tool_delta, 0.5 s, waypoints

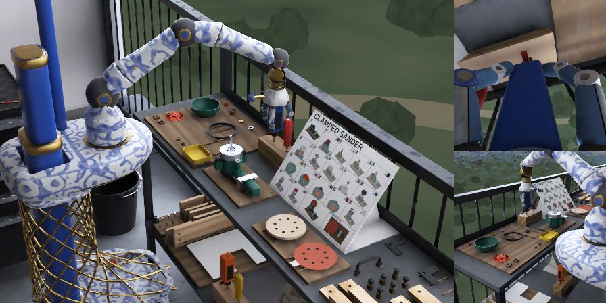R 169 1161 2189, -1 100 2, 31 -2 95, 42, tips 0 -33 145, 23 12 145, -25 11 144. Base. Camera 1298, 0 50 86, 100 0 0

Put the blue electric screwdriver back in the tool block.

R500500499500500500536t500487501i517511502m484512502 B500500500
